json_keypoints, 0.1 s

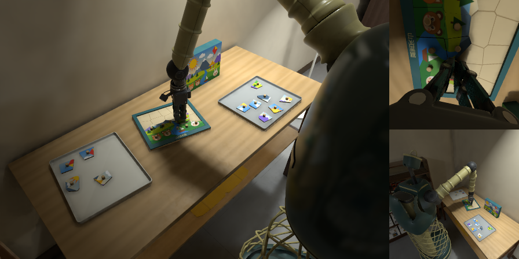R 620 -422 46, 0 0 -100, 53 -85 0, 11. Base. Camera 307 462 859, 19 -69 -69, -96 -27 0
{"arm": {"points": [619.7, -422.3, 165.5, 611.4, -409.4, 45.5, 627.8, -435.4, 45.5]}, "base": [0.0, 0.0, 0.000]}

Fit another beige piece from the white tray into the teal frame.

{"arm": {"points": [619.7, -421.3, 160.6, 614.1, -412.9, 40.7, 624.7, -429.8, 40.6]}}
